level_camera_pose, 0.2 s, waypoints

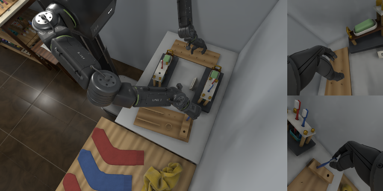R 178 789 239, 0 100 1, 96 0 -29, 3, tips 12 28 104, 13 51 105, 5 37 56, -8 35 50, -18 34 45. L 278 857 658, 0 100 -1, -100 0 -4, 50, tips 12 -8 105, 20 -71 105, 5 -71 106, -8 -34 55, -18 -32 50. Base. Camera 978, -7 92 40, 100 8 0
R544697310500600501596500471003t500500500i500500500m500500500r500500500l500500500 L570714415500600499400500496050t500500500i500500500m500500500r500500500l500500500 B500500500

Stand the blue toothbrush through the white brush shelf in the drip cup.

R544686310500600501596500471000t501506498i501494498m500500501l500499500 L569714415500600499400500496050
